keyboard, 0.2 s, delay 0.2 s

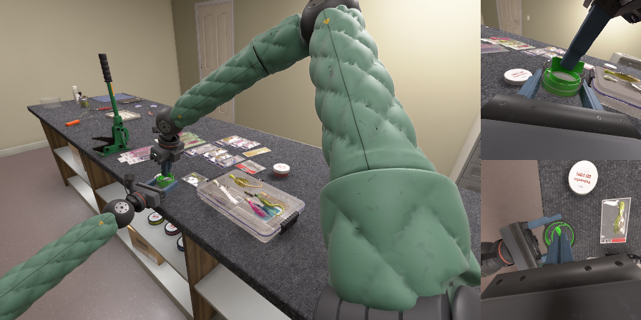R -268 418 735, -24 96 15, 53 0 85, 2. L -272 460 737, 44 1 90, 90 0 -44, 68. Camera 1431, 0 45 89, 100 0 0

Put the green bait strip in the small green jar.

R> a1 f7 x2 L> x10
